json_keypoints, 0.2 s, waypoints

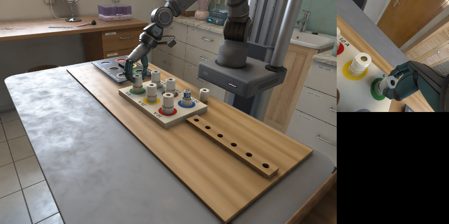R 571 -2 83, -1 1 -100, 100 -8 -2, 26, tips 13 20 104, 20 58 105, 5 59 106. Base. Camera 966 650 408, -55 -66 -52, -79 62 4
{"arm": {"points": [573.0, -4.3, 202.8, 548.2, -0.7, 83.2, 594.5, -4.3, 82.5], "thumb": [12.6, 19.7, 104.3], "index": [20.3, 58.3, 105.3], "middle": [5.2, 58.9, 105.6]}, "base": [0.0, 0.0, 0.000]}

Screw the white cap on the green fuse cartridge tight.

{"arm": {"points": [571.6, -3.5, 202.1, 558.4, 6.6, 82.3, 583.3, -12.6, 82.0], "thumb": [14.4, 37.9, 99.5], "index": [19.0, 48.9, 103.2], "middle": [4.7, 47.5, 102.1]}, "base": [0.0, 0.1, 0.000]}
